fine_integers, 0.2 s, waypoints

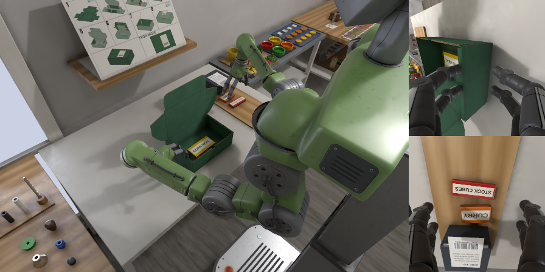R 610 -346 901, 9 1 -100, -10 100 0, 126, tips 18 -75 147, 18 74 147, -18 74 146, -18 -75 147. L 474 147 870, 2 -69 -73, -1 73 -69, 44, tips 18 30 146, 18 -30 146, -18 -30 146, -18 30 147. Base. Camera -51 551 1703, 48 -50 -72, -70 -71 3
60992,-34636,90118,-1494,30509,72,12610,1820,-7543,14658,1842,7425,14655,-1842,7447,14632,-1842,-7512,14651,47376,14722,87007,-201,29009,-11568,4416,1843,3016,14637,1842,-3000,14626,-1842,-2998,14641,-1842,3003,14650,0,0,0

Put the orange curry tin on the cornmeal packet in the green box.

61484,-34595,89226,-1494,30507,64,12511,1820,-6843,14658,1842,6825,14655,-1842,6947,14632,-1842,-6812,14651,47112,14707,85926,-257,29266,-11252,2906,1843,3012,14642,1842,-1493,14329,-1842,-1901,14450,-1842,3081,14659,10,0,-1
